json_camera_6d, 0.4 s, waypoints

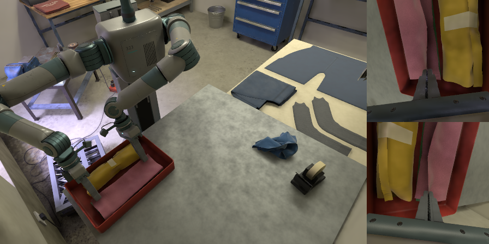R -336 289 907, 37 83 43, 62 13 -78, 3. L -171 157 1016, 37 83 42, -62 -12 78, 3. Base. Camera 887, -5 -68 -73
{"right": {"position": [-0.336, 0.289, 0.907], "rotation": [0.696, -0.551, 0.461, 0.615, 0.126, -0.778], "gripper": 0.003}, "left": {"position": [-0.171, 0.157, 1.016], "rotation": [-0.694, 0.551, -0.464, -0.615, -0.120, 0.779], "gripper": 0.003}, "base": [0.000, 0.000, 0.000]}

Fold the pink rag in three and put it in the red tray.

{"right": {"position": [-0.338, 0.289, 0.910], "rotation": [0.696, -0.550, 0.462, 0.609, 0.111, -0.785], "gripper": 0.017}, "left": {"position": [-0.172, 0.159, 1.020], "rotation": [-0.694, 0.551, -0.463, -0.612, -0.114, 0.782], "gripper": 0.017}, "base": [0.000, 0.000, 0.000]}
